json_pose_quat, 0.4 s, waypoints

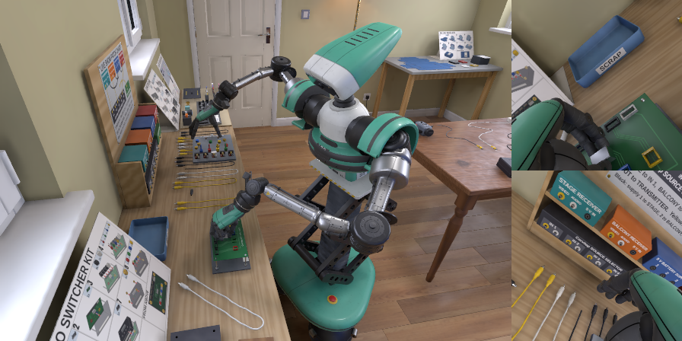R 416 -433 200, 1 0 -100, 92 -39 1, 96, tips 15 -12 123, 21 106 124, 4 106 125, -13 107 122, -28 104 102. L 557 36 73, 0 1 -100, -93 37 0, 9, tips 16 -35 124, 24 -59 125, 6 -59 125, -10 -43 56, -22 -42 51. Base. Camera 855 728 805, -43 -72 -54, -86 51 1
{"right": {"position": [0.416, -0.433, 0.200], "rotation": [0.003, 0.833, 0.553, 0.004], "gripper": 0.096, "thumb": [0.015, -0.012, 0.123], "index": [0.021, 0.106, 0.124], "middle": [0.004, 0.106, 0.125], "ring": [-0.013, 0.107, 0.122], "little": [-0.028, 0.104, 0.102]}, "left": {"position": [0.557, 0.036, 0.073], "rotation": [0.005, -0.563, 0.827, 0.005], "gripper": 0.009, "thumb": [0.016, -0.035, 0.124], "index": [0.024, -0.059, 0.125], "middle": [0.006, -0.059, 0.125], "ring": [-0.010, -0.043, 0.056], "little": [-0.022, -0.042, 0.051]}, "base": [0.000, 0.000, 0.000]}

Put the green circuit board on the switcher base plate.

{"right": {"rotation": [0.004, 0.833, 0.554, 0.004]}, "left": {"position": [0.557, 0.035, 0.064], "rotation": [0.005, -0.563, 0.826, 0.004], "gripper": 0.000, "thumb": [0.017, -0.051, 0.119], "index": [0.022, -0.052, 0.122], "middle": [0.006, -0.052, 0.122], "little": [-0.021, -0.042, 0.051]}}
